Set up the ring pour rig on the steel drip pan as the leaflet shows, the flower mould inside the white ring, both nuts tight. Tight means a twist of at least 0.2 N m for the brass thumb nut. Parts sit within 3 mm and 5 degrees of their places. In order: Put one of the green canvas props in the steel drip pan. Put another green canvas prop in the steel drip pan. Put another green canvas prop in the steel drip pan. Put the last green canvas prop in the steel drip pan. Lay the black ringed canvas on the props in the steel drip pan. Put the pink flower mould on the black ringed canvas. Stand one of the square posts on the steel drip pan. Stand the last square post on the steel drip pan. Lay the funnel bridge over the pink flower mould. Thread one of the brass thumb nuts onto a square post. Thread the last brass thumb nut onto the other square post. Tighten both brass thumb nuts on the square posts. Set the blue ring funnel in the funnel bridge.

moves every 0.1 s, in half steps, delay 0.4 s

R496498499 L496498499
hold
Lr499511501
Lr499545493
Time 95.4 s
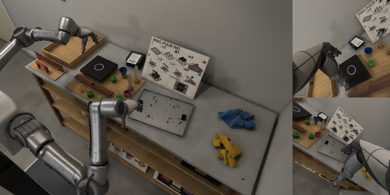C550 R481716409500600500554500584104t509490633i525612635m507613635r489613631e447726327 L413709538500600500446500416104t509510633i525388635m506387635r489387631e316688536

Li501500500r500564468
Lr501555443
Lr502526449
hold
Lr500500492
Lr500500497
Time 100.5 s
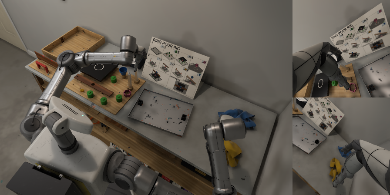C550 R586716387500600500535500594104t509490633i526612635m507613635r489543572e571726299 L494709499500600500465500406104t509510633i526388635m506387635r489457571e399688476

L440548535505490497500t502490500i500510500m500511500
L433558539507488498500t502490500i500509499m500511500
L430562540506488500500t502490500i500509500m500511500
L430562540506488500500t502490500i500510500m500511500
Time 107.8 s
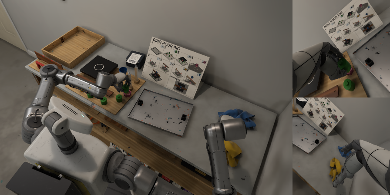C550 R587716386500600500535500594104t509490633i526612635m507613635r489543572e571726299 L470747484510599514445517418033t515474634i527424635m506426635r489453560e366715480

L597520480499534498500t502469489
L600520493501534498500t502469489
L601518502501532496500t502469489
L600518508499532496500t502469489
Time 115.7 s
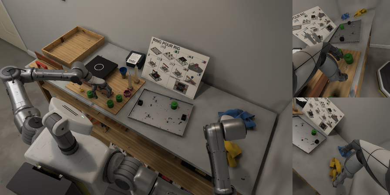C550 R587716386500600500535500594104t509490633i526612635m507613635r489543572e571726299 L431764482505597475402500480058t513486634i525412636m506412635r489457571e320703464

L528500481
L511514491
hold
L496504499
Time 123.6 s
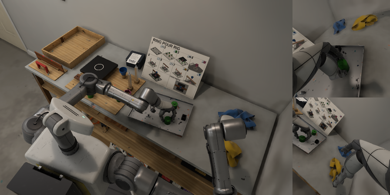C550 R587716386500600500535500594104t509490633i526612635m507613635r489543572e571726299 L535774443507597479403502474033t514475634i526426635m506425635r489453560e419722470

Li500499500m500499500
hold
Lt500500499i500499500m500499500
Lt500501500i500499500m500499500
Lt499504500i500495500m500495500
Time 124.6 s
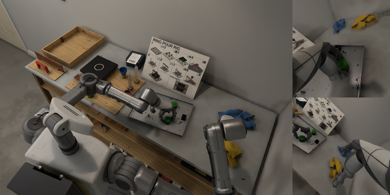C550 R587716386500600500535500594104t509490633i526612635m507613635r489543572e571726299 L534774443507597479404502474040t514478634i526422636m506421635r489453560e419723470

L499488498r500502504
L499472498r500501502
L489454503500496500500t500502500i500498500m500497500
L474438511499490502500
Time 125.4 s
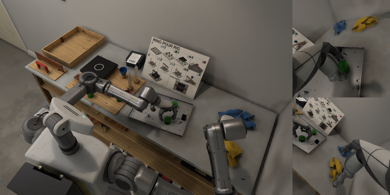C550 R587716386500600500535500594104t509490633i526612635m507613635r489543572e571726299 L534769444508597479404502473053t513484634i525415636m506415635r489457571e418720470

L422500540504466507500e451486517
L424498540504466507500
L422498540504464507500
L421498542504464507500
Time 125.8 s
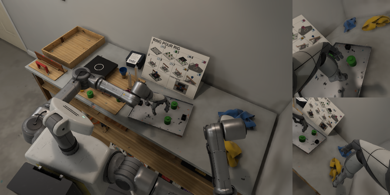C550 R587716386500600500535500594104t509490633i526612635m507613635r489543572e571726299 L522761451509598482411500455057t513485634i525413636m506412635r489457571e408715475

L421500542504466507500
L421500542504466507500e456486508
L422498540504464507500
L422498540504466507500
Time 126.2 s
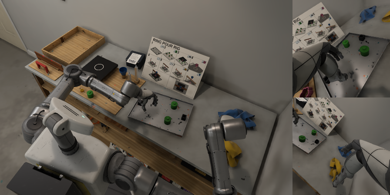C550 R587716386500600500535500594104t509490633i526612635m507613635r489543572e571726299 L505761460509599487426498433057t513486634i525413636m506412635r489457571e396714479

L421498542504466509500
L421498542504464509500
L424498540504464507500e464484502
L424500540504466507500
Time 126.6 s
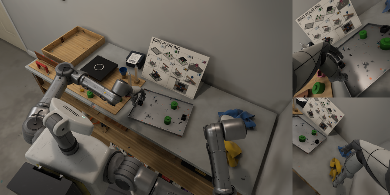C550 R587716386500600500535500594104t509490633i526612635m507613635r489543572e571726299 L488761469508599492446498416057t513486634i525413636m506412635r489457571e385712481

L424498539504466507500
L429498538504468507500
L446506528502476507500
L471518514501486504500
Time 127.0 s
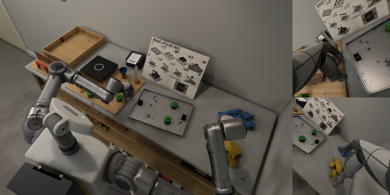C550 R587716386500600500535500594104t509490633i526612635m507613635r489543572e571726299 L472761478505600496470498405057t513486634i525413636m506412635r489457571e375710481

L486518504
L496510501
hold
hold
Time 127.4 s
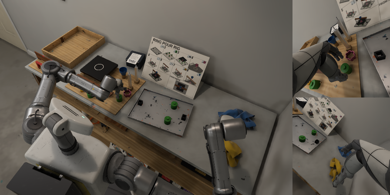C550 R587716386500600500535500594104t509490633i526612635m507613635r489543572e571726299 L458761486501600499492499400057t513486634i525413636m506412635r489457571e367709481

hold
L498508499
L498520499
L498530499
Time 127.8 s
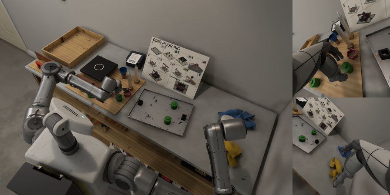C550 R587716386500600500535500594104t509490633i526612635m507613635r489543572e571726299 L456764487500600500494500400057t513486634i525413636m506412635r489457571e367711481

L499534502t500498500i500502500m500501500
L499528502t501495500i500505499m500505500e504516499
L498520499e504510499
L497510497t501496500i500504500m500505500e500502500
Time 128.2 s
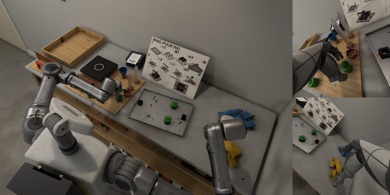C550 R587716386500600500535500594104t509490633i526612635m507613635r489543572e571726299 L456767487500600500494500400057t513486634i525413636m506412635r489457571e367712481

Lt500493499i500503500r500500499e500504500
Lt500501500i500500501m500501500r500500501
Lt500498500i500501500m500502500r500500501
Lt500488498i500507499m500507498r500500498
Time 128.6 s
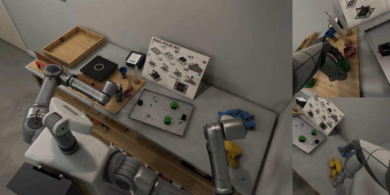C550 R587716386500600500535500594104t509490633i526612635m507613635r489543572e571726299 L457773487500600499494499400048t513482634i525417635m506417635r489457571e367715481

Lt500498501i500503500m500503500r500500499
Lt500497500i500504500m500504500r500500501
Lt500494500i500503500r500500501
Lt502479495i499510498m500508498r500499498
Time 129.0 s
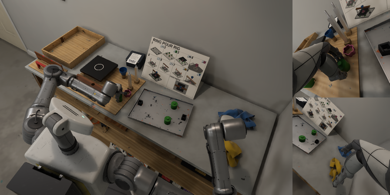C550 R587716386500600500535500594104t509490633i526612635m507613635r489543572e571726299 L457773487500600500494500400044t514479634i525419636m506419635r489457572e367716481

Lt503467489i498515496m500513495r500500497
Lt503468489i498516496m500515495r500500497
L498496499t503467488i498519495m500517494r500500497
L498482499t503468489r500500497
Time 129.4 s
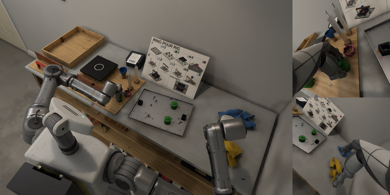C550 R587716386500600500535500594104t509490633i526612635m507613635r489543572e571726299 L457773487500600500494500400037t514475634i526422635m506423635r489457571e367716481

L498468499t503468488r500500497
L497464497t503468488r500499497
L497468497t503467488r500499497
L498480499t503467488r500499497
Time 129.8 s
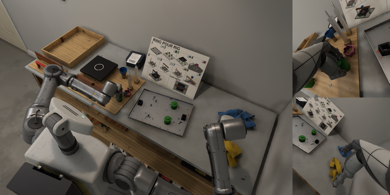C550 R587716386500600500535500594104t509490633i526612635m507613635r489543572e571726299 L457772487500600500494500400033t515472634i526423635m507423635r489456567e367716481

Lt503467488r500499497
Lt503467488
Lt503467488r500499498
Lt503467488r500499499
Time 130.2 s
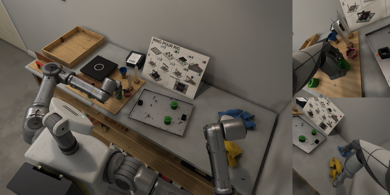C550 R587716386500600500535500594104t509490633i526612635m507613635r489543572e571726299 L457765487500600500494500400033t515473634i526423635m507423635r489455563e367712481

Lt503467488
L498496499t503467488
L501482498t503467488
L511470499502504501500t503467488e513478504
L538472497502512501500t503467488e532476503
L568478495501520498500t503467488
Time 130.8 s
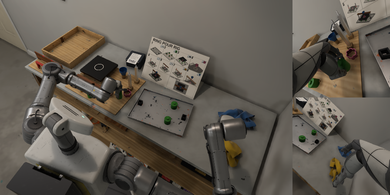C550 R587716386500600500535500594104t509490633i526612635m507613635r489543572e571726299 L457765487500600500494500400033t515473634i526423635m507423635r489454560e367712481

L589488494501524498500t503467488
L597494495502526499500t503467488i497519495
L598496493502528499500t503467488e574500494
L598496493503528497500t504467488e571498493
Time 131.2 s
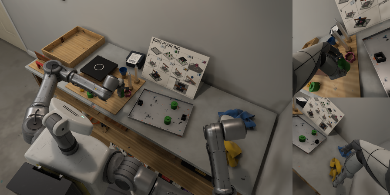C550 R587716386500600500535500594104t509490633i526612635m507613635r489543572e571726299 L463760487500600500488500401033t515473634i526423635m507423635r489454560e371708481

L598496493503528497500t504467488e572504488
L597496495503526497500t504467488e572506488
L599496495503528497500t504467488e571500483
L595500494501528496500t504467488
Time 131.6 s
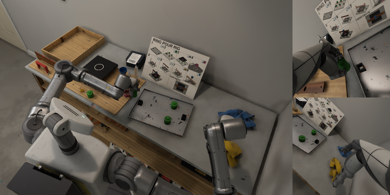C550 R587716387500600500535500593104t509490633i526612635m507613635r489543572e571726299 L484759486499600501469501405033t515473634i526423635m507424635r489454560e386708481

L579516494501522496500t504467488
L559534496503516497500t504467488
L532538499503510497500t504467488
L509532498501504496500t504467488
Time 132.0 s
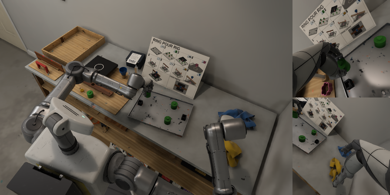C550 R587716386500600500535500593104t509490633i526612635m507613635r489543572e571726299 L506759485500600502450502413033t515473634i526423635m507424635r489454560e402707477

L496518499t504467488
Lt504467488
Lt504467488
Lt504467488
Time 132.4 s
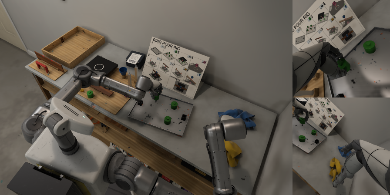C550 R587717386500600500535500594104t509490633i526612635m507613635r489543572e571726299 L518766485501600503441503419033t515473634i526423635m507424635r489454560e412711474

Lt504467488
Lt504467488
Lt504467488
L498500499t504467488
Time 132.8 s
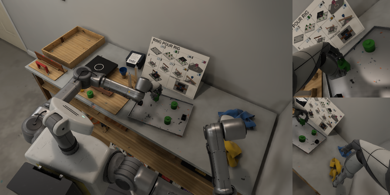C550 R587716386500600500535500594104t509490633i526612635m507613635r489543572e571726299 L518767485502600503441503419033t515473634i526423635m507424635r489454560e411713474

L499502498t504467488
L497508497t504467488
L496514499t504467488
L498520499t504467488
L498522499t504467488
L498520499t504467488e505508497
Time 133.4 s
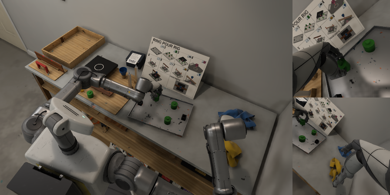C550 R587716386500600500535500594104t509490633i526612635m507613635r489543572e571726299 L518768485502600503441504419033t515473634i526423635m507424635r489454560e412714474

L498514499t504467488
L498506499t504467488
Lt504467488
Lt504467488
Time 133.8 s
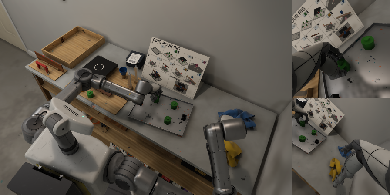C550 R587716386500600500535500594104t509490633i526612635m507613635r489543572e571726299 L518773485502600503441503419033t515473634i526423635m507424635r489454560e412717474

Lt504467488
Lt503475492i498514496m500512496
Lt501491498i499505499m500504499
Lt500501500i500499500m500499500
hold
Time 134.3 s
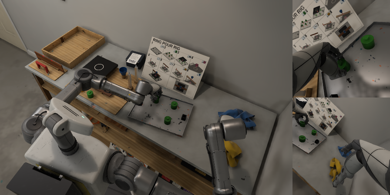C550 R587716386500600500535500594104t509490633i526612635m507613635r489543572e571726299 L518774485502600503441503419033t515473634i526423635m507424635r489454560e412717474

Li500499500m500499500
Lt500500499i500499500
Lt500502500i500497500m500497500
Lt499507500i500494500m500493500r500501503
Lt498509500i499494500m500491500r500501506
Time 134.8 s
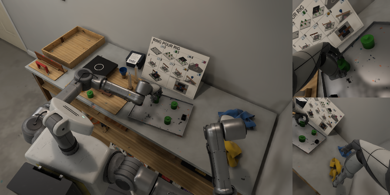C550 R587716386500600500535500594104t509490633i526612635m507613635r489543572e571726299 L518774485502600503441503419037t514475634i526421635m507422635r489454560e412717474

Lt499506500i499496500m500495500r500501507
Li500499500m500499500r500501506
Lm500502500r500501505
L496494499i500501500r500502504
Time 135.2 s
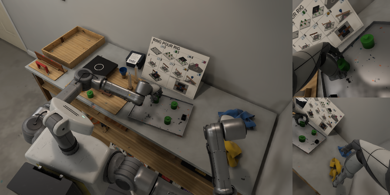C550 R587716386500600500535500594104t509490633i526612635m507613635r489543572e571726299 L518774485502600503441504419046t514479634i526417635m507417635r489454562e412717474

L496480499
L496462499
L488438497
L474422497498502499500t500502500i500498500m500498500
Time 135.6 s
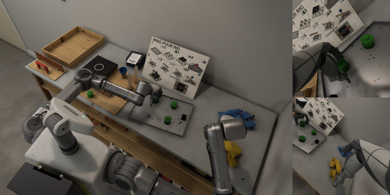C550 R587716386500600500535500594104t509490633i526612635m507613635r489543572e571726299 L518774485502600503441503419053t513484634i526415635m507415635r489456569e412717474

L443432494496506499500i500497500m500497500e448460522
L417452493494510498500e418470526
L400476492495512496500e399490527
L395496490493512496500e390502522
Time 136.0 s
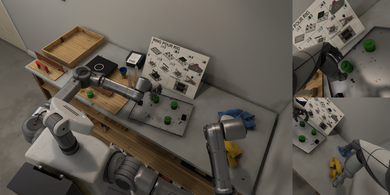C550 R587716386500600500535500594104t509490633i526612635m507613635r489543572e571726299 L516765485502600503441504419052t513483634i526416635m507415635r489457571e411713474

L393504490492512498500
L395506490492512498500
L392506492492514498500
L391506496492512498500
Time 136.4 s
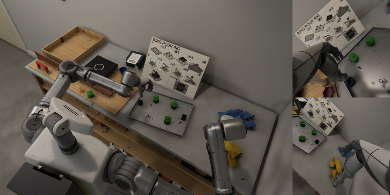C550 R587716386500600500535500594104t509490633i526612635m507613635r489543572e571726299 L498756483505600500435503424056t513485634i526413635m507412635r489457571e393707480

Re501498502 L391504502492512498500e384492483
L392506506492514498500e383486472
L393506511492514498500e385482465
L394504515492512498500
